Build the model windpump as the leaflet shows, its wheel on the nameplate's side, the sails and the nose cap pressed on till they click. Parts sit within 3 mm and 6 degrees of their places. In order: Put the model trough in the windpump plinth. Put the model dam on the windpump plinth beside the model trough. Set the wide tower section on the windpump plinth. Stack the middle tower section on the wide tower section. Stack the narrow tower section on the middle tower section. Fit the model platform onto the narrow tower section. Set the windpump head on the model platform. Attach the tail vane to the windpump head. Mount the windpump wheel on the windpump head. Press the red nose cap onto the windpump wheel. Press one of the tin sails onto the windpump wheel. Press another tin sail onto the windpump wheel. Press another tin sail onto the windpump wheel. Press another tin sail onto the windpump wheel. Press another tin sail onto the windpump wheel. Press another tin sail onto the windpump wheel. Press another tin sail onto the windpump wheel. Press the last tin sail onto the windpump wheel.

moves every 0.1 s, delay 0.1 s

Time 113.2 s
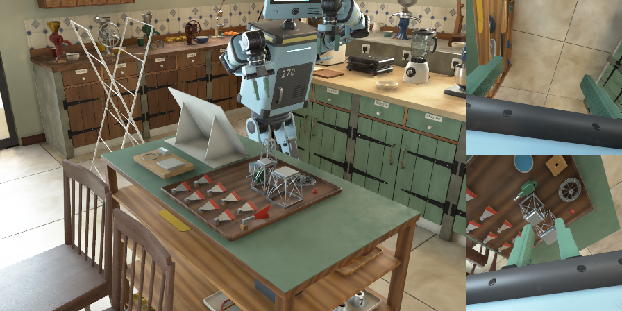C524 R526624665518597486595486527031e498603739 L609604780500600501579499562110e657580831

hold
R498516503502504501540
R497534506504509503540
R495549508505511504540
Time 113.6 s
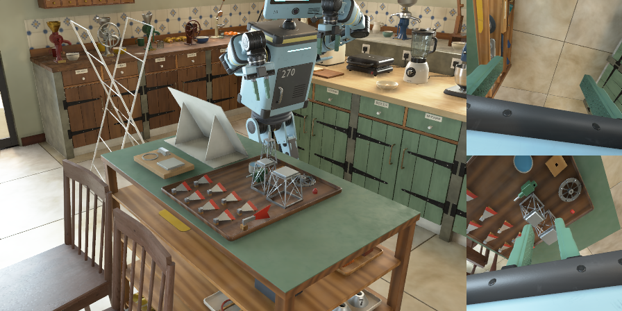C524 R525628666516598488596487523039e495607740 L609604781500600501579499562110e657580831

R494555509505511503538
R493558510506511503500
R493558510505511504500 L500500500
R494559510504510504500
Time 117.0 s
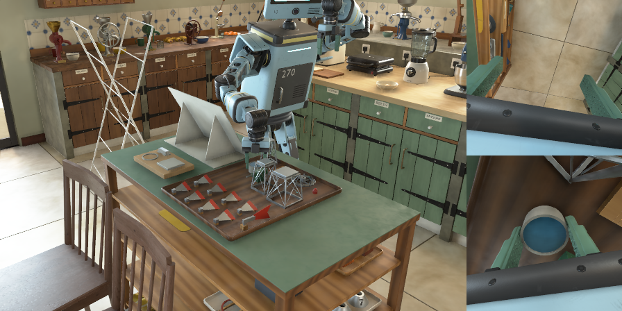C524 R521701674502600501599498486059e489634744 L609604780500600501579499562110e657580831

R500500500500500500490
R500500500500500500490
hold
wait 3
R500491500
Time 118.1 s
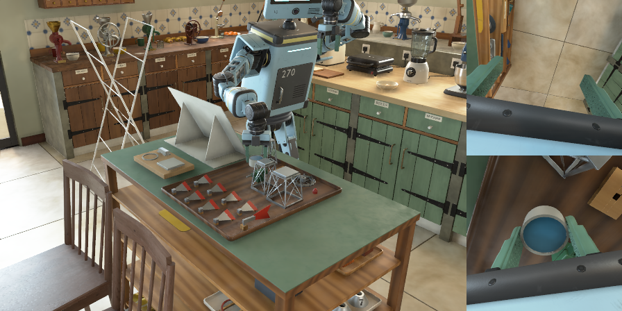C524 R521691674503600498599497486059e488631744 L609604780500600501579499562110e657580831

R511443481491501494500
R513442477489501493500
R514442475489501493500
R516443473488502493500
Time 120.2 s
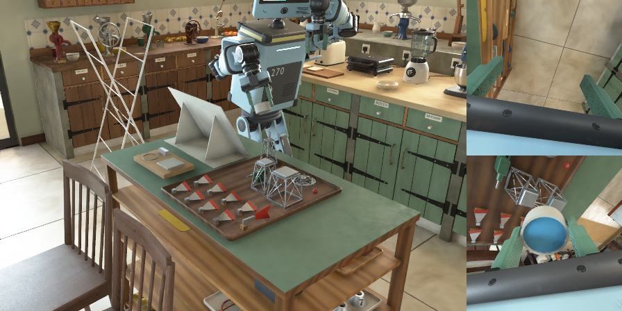C524 R520631658528586457593465491059e478612750 L590604792500600501577499563110e635580847

B447478507
B454481506
B464485505
B476490504
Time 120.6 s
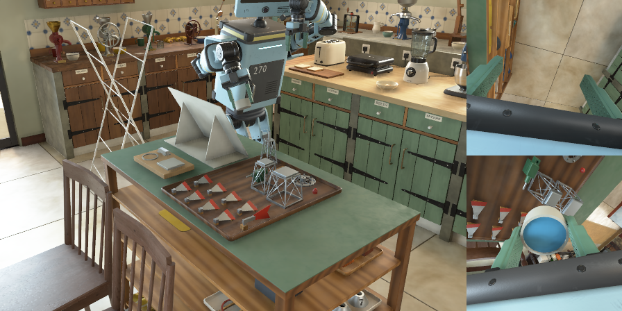C524 R503630669529586458593465493059e461612759 L570604805501600500576499565110e616580859

B488496502
B493497505
B487493513
B475486524
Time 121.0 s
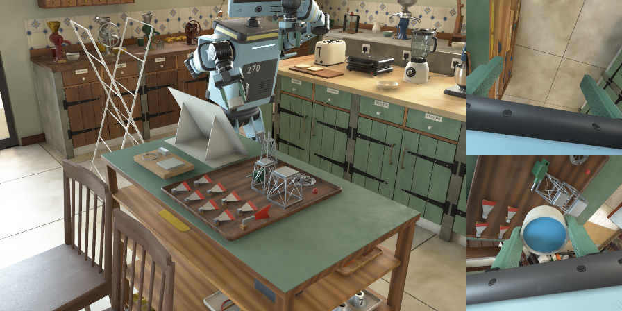C524 R502631671529586458593465494059e458612760 L567604808500600501575499566110e611580863

B463479535
B454474543
B448470549
B446468551
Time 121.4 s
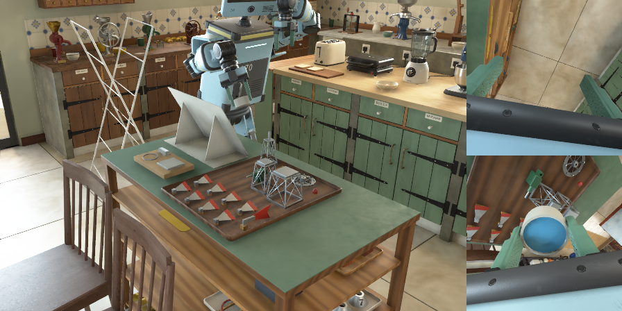C524 R507630676534586462594465504059e454612760 L557604820500600501567499574110e594580881

B445468552
R500500499 B448470550
B452472547
B459477540
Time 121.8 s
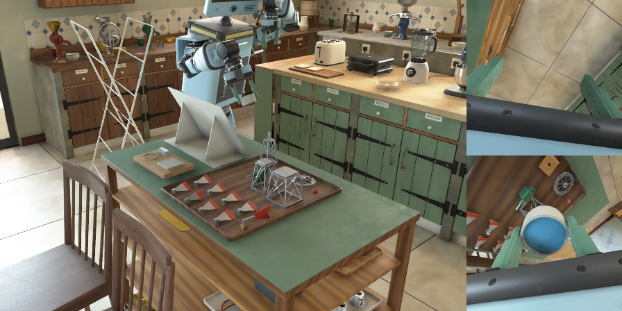C524 R513631684539586467592465517059e450612760 L543604832500600501557499582110e575580895

B469483530
B480489519
B491495508
hold
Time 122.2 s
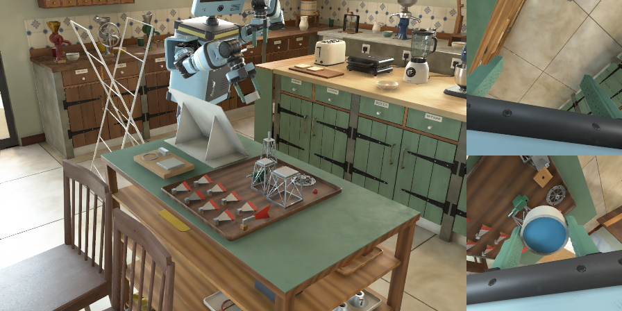C524 R517630689542586471590465526059e447612759 L532604840500600501548499588110e557580906

hold
hold
hold
hold
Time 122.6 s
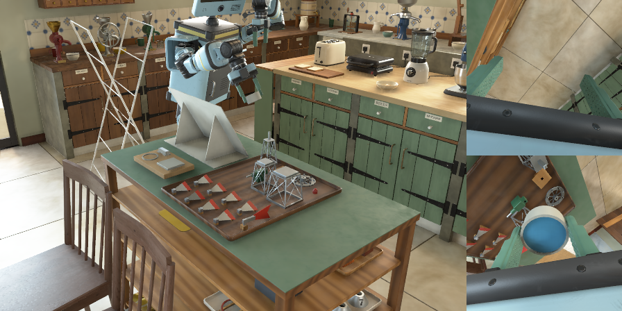C524 R518631689542586471590465526059e447612759 L533604840500600501548499587110e558580906

R484494494501503500500
R468488487502507500500
R452486484505513500500
R442489485507519500500
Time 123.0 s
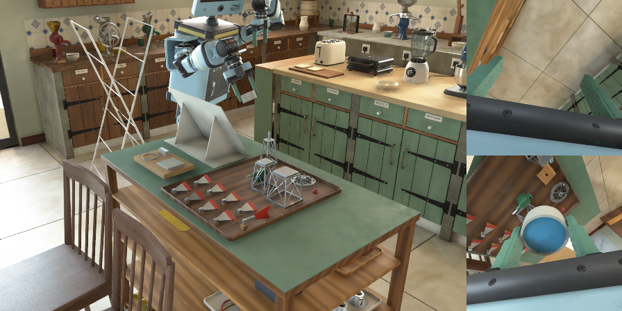C524 R509628686540587470592464518059e442610758 L533604840500600501548499587110e557580906

R436495488508522500500
R436501493508522501500
R436509498509522501500
R437516502509520501500
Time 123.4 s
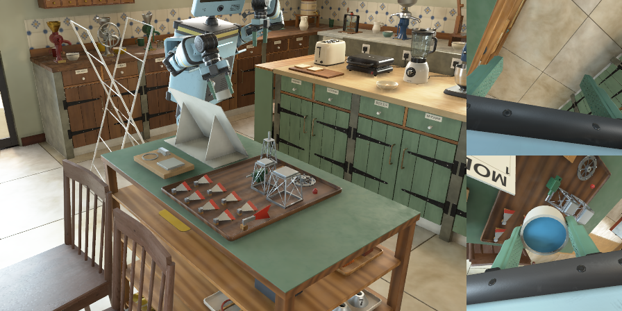C524 R482627681529591469592465484059e428610758 L532604840500600501548499587110e557580906

R439522505509518501500
R442526508509517501500
R444530512509516501500
R446534514509515502500
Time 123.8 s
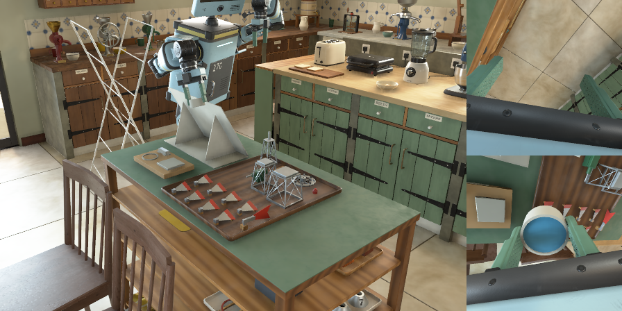C524 R456637684520595475584470456059e409613762 L532604840500600501548499587110e557580906

R449537515509513503500
R451539517509512503500
R453541518508511503500
R455542518508510503500
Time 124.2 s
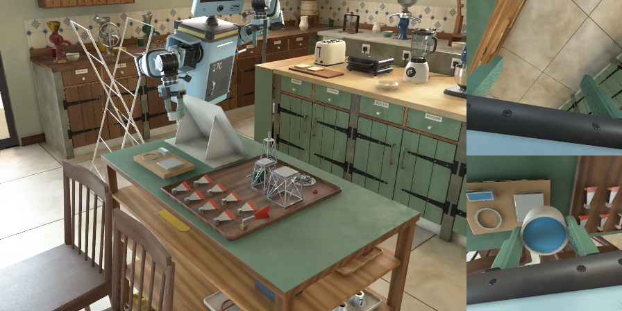C524 R434653691512598484575480437059e393611769 L532604840500600501548499587110e557580906

R457544517508509504500e481499512
R459546517508508504500
R463548516507507504500
R465549515506506505500
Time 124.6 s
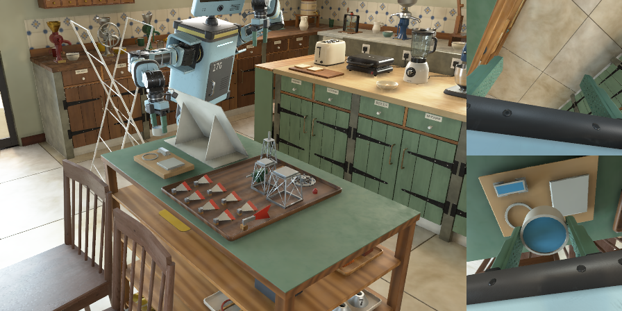C524 R416673698506600494567492426059e387611773 L532604840500600501548499587110e557580906

R475542511
R485531506501501501500
R493517503
hold
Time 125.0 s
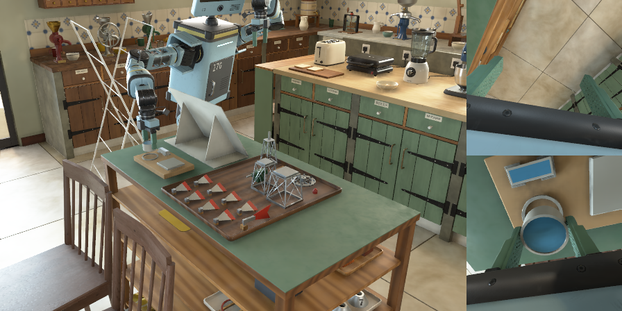C524 R407689702502600499563498423059e387611773 L532604840500600501548499587110e557580906

hold
hold
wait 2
R501499500
R502499500
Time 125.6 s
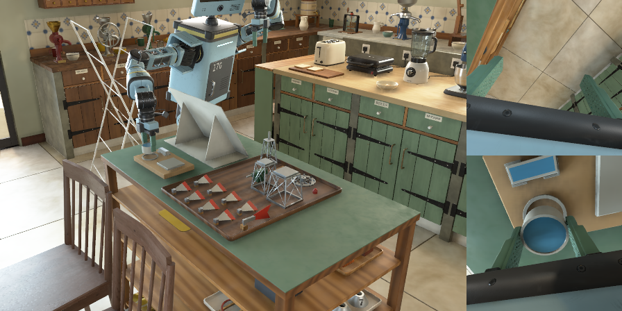C524 R407690702502600499563498423059e387611773 L532604840500600501548499587110e557580906

hold
hold
hold
R500509500501500500500
R500518500502501500500
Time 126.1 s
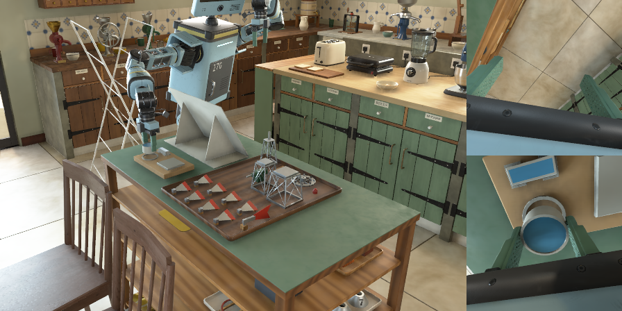C524 R407690702502600499563498423059e387612773 L532604840500600501548499587110e557580906

R500517500
R500509500
R500505500
R500504501
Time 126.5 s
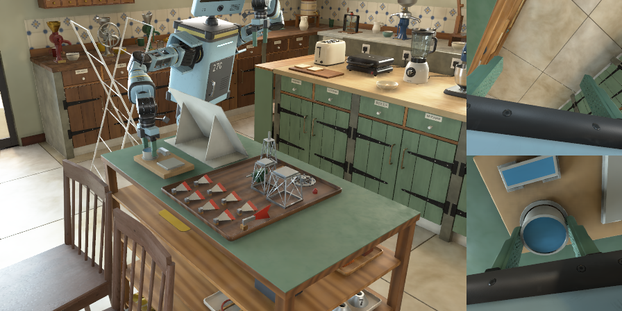C524 R407696702502600500563499422059e390613771 L532604840500600501548499587110e557580906

hold
hold
R500501500500500500511
hold
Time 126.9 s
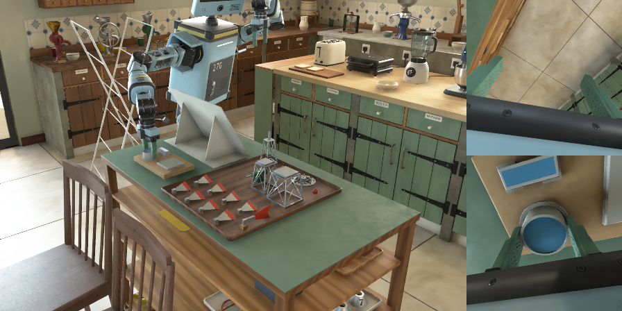C524 R407697702502600500563498422059e390613771 L533604840500600501548499587110e557580906

hold
hold
hold
hold
R500489500
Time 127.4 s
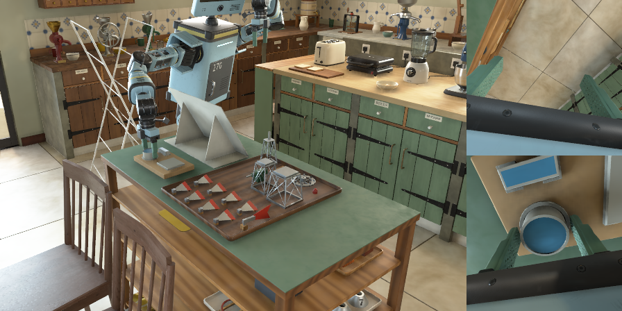C524 R407697702502600500563498422070e390613771 L532604840500600501548499587110e557580906

R501477499500498500500
R504463498500490498500
R510454497499481495500e490496508
R518448495497473494500
